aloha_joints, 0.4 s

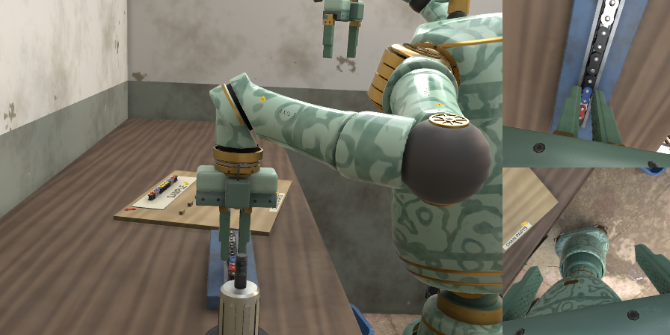R joints 142 33 -94 106 -93 120 -146, 394 -118 1172, 0 0 -100, 0 -100 0, 110. L joints 119 125 -108 135 119 -118 0, 226 491 900, 0 2 -100, -76 -64 -1, 14. Torso joints 265. Camera -229 1091 1205, 57 -79 -23, -81 -59 5
[2.070, 2.188, -1.878, 2.355, 2.085, -2.054, 0.006, 0.12, 2.475, 0.570, -1.647, 1.854, -1.620, 2.103, -2.554, 1.00, 0.265]

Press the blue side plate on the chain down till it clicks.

[2.079, 2.200, -1.873, 2.353, 2.092, -2.049, -0.017, 0.12, 2.475, 0.570, -1.646, 1.855, -1.620, 2.102, -2.554, 1.00, 0.265]
